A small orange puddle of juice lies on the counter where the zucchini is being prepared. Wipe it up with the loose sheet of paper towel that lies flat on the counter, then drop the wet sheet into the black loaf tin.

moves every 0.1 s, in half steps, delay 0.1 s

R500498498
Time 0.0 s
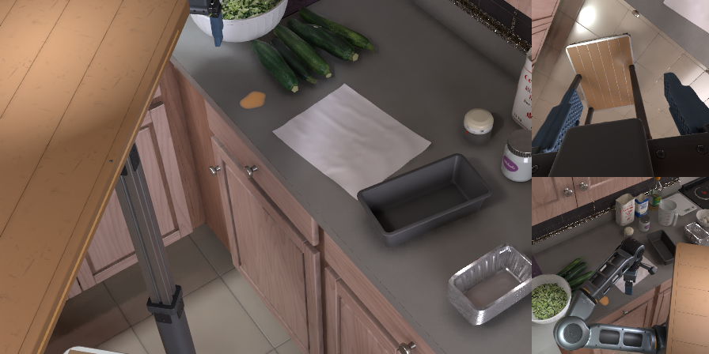C548 R449768576500600500598500479094e376726626

R512506497500502500500
R530516497500508500500
R552530497500514500500
R570546499500518500500
R582554498500520500500
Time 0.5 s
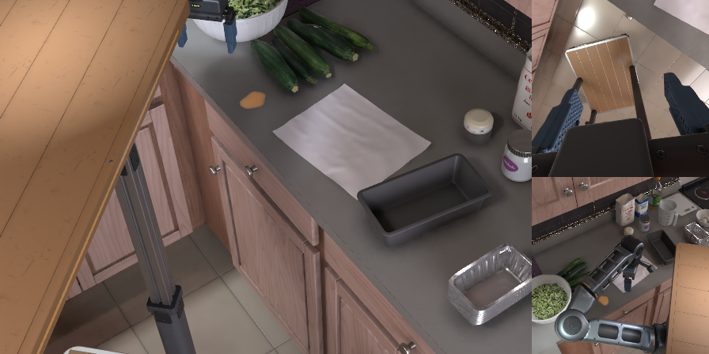C548 R460775577500600500596500470094e387731628

R586554498502522500500
R586554498502522498500
R586554498500522498500
R584556498500520498500
R586556498500520498500
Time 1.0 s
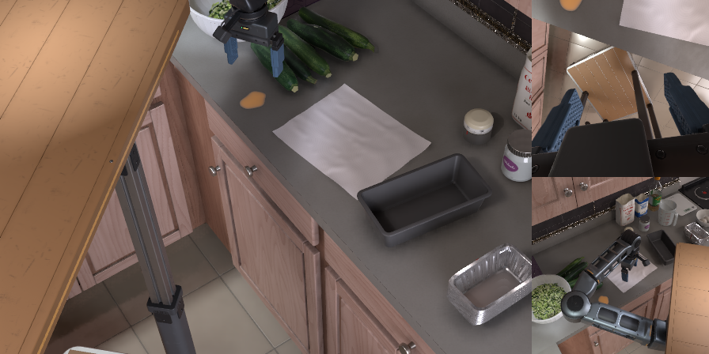C548 R483791577500600500588500452094e409741627

R586554498500522498500
R586554498502522498500
R586554500502522498500
R586554498500522498500
R586554498500522498500
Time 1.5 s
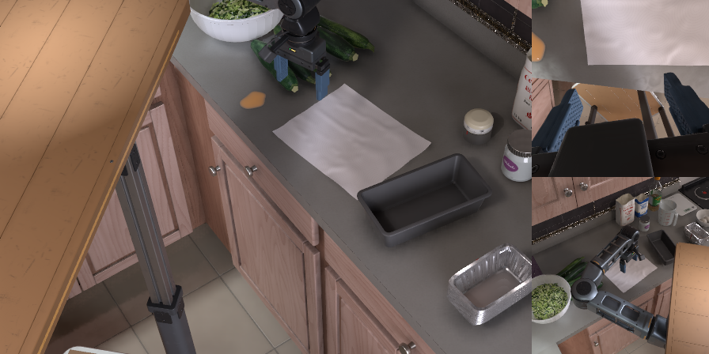C548 R507807577499600499576500435094e428751621

R584554498502520498500
R570544499502518498500
R552532499500514498500
R530516501500508498500
R512504499
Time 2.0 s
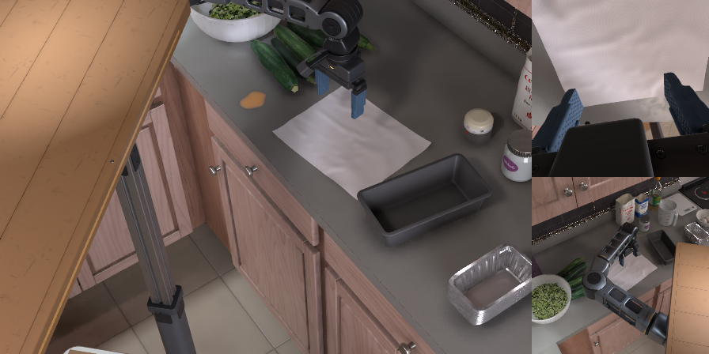C548 R524818577499600500566500425094e441758613

hold
hold
hold
hold
hold
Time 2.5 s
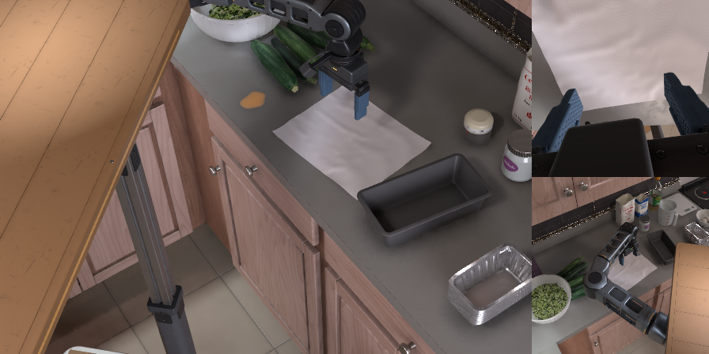C548 R524818577500600500566500425094e441758613

R496494498
R496492498
hold
hold
hold
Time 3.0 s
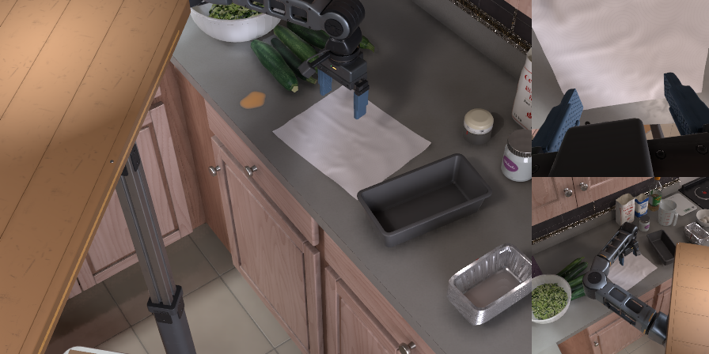C548 R524818577500600500566500425094e441758614

R504522498
R510550498
R514576495500502500500
R516588497
R514578497
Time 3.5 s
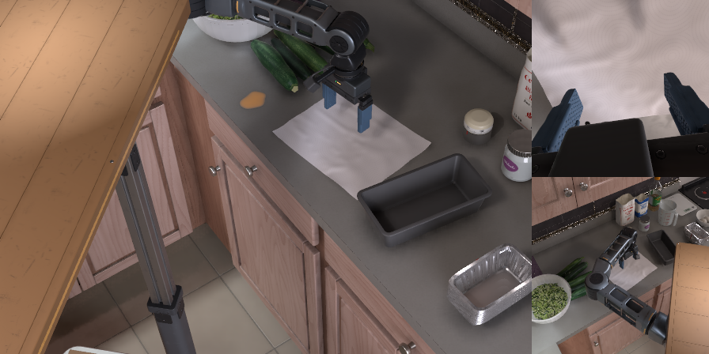C548 R527834577500600500565500424094e444766611

R508558498
R502542498
R500530498500502500460
R500518498500502500460
R500508498500500498460
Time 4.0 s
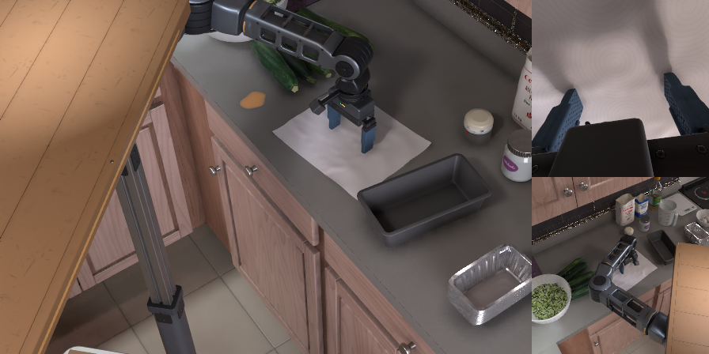C548 R528845577500600500564500424094e445772609

hold
R498504498500500500490
R498504498500500500490
R498504498500500500490
R498504498500500500490
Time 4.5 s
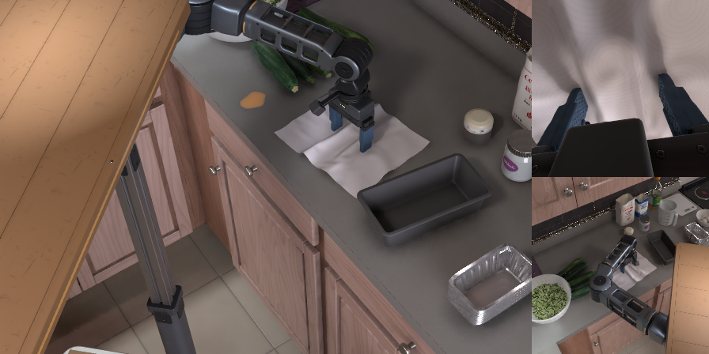C548 R528845577500600500565500424079e445772609

R498504498500500500490
R496504498500500500490
R498504498500500500490
R498504498500500500490
R498504498500500500490
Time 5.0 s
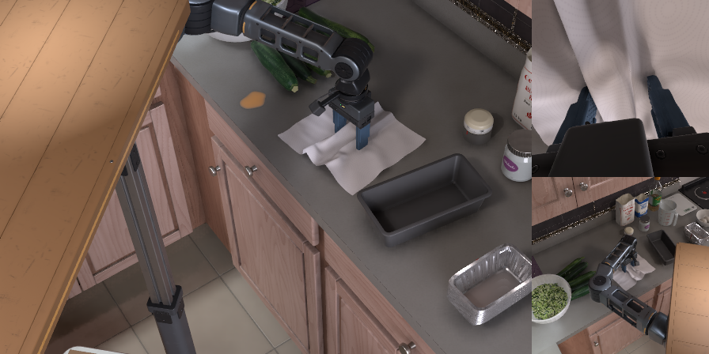C548 R528845577500600500565500424054e445772609

R498504500500500500490
R498504500500500500490
R498504498500500500490
R498504498500500500490
R496504498500500500490
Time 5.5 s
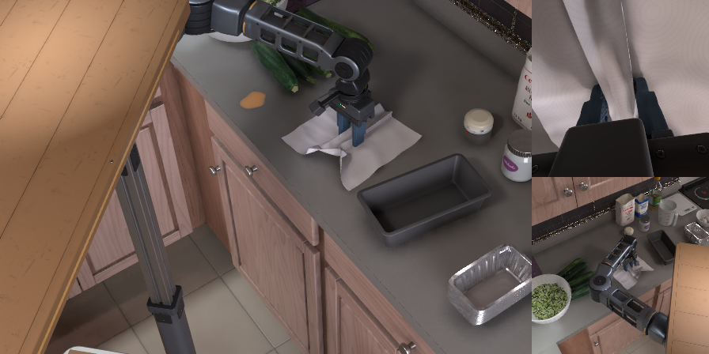C548 R528845577500600500565500424030e445772609

R496504498500500500490
R498504498500500500490
R498504498500500500490
R498504498500500500493
R498504498500500500494
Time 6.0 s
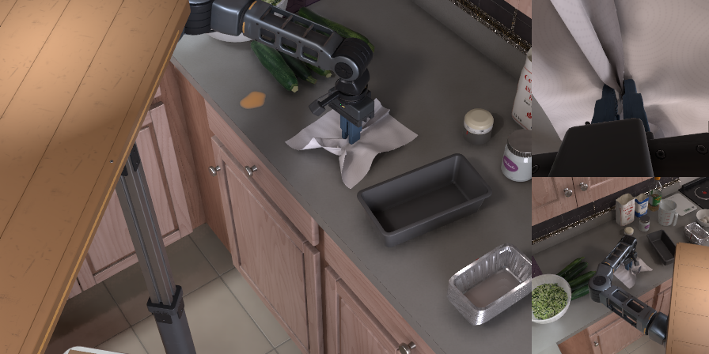C548 R528845577500600500565500424007e445772610

hold
R498494498
R498472498
R496440500
R492412500500498500500
